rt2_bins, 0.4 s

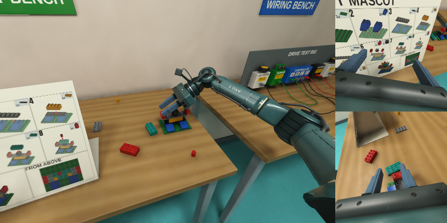R 561 -150 105, 8 82 -57, 100 -10 -1, 41. L 373 356 208, 74 -34 -57, -42 -91 -1, 110. Base. Camera 114 -27 414, 79 -25 -57, -30 -95 0

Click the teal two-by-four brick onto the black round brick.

0 91 131 134 116 129 72 152 128 128 128 128 128 128 0 128 128 128
